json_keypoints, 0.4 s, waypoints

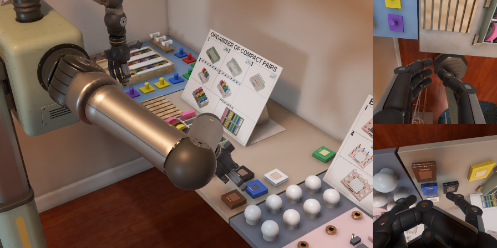R 463 -303 84, 52 7 -85, -1 100 8, 60, tips 0 -47 142, 23 -44 48, 0 31 147, -23 -45 45. L 404 291 167, 0 0 -100, 1 -100 0, 10, tips 0 15 145, 23 -13 147, 0 -13 147, -23 -13 146. Base. Camera -233 -1212 1020, 43 72 -55, 85 -53 -3
{"right": {"points": [400.7, -312.1, 186.4, 463.7, -343.3, 81.2, 463.2, -263.4, 87.7], "thumb": [0.0, -47.0, 141.9], "index": [23.0, -44.2, 48.3], "middle": [0.0, 30.9, 146.7], "ring": [-23.0, -44.8, 45.3]}, "left": {"points": [403.6, 290.7, 287.4, 403.9, 275.8, 167.4, 403.7, 305.7, 167.5], "thumb": [0.0, 14.6, 144.8], "index": [23.0, -13.1, 146.7], "middle": [0.0, -13.0, 146.9], "ring": [-23.0, -12.6, 146.4]}, "base": [0.0, 0.0, 0.000]}

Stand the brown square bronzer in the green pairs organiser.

{"right": {"points": [390.5, -316.2, 182.3, 455.7, -348.6, 78.7, 453.7, -268.0, 83.7], "thumb": [0.0, -47.1, 141.8], "index": [23.0, -43.3, 48.2], "middle": [0.0, 31.1, 147.4], "ring": [-23.0, -44.5, 43.9]}, "left": {"points": [404.9, 291.2, 286.7, 405.1, 276.3, 166.7, 404.9, 306.0, 166.7], "thumb": [0.0, 13.8, 144.5], "index": [23.0, -13.0, 146.8], "middle": [0.0, -12.9, 146.9], "ring": [-23.0, -12.3, 146.3]}, "base": [-0.2, 0.0, 0.000]}
